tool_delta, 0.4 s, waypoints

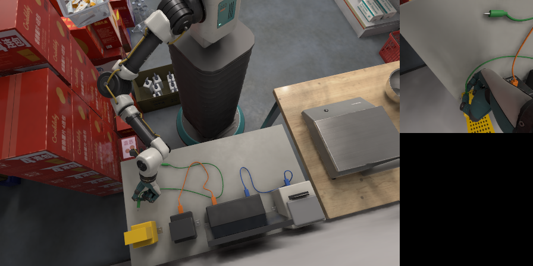R -273 927 72, -56 36 -75, 45 89 9, 1, tips 18 35 106, 18 57 108, 6 44 66, -10 42 59, -22 41 53. Base. Camera 1844, -2 93 37, 100 3 0

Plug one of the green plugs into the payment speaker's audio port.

R482515524501499500499t500504499i501496498m500501499r500501498l500501498 B500500500
